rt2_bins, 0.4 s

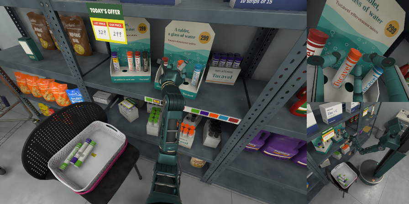R 707 -28 544, 91 -40 9, -40 -92 3, 37, tips 0 -41 153, 19 11 152, -15 9 153. Base. Head 9 43. Camera 112 13 851, 73 12 -68, 16 -99 0

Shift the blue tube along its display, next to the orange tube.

0 105 136 126 128 128 130 191 128 128 128 128 128 128 128 128 128 128 128 128 128 128
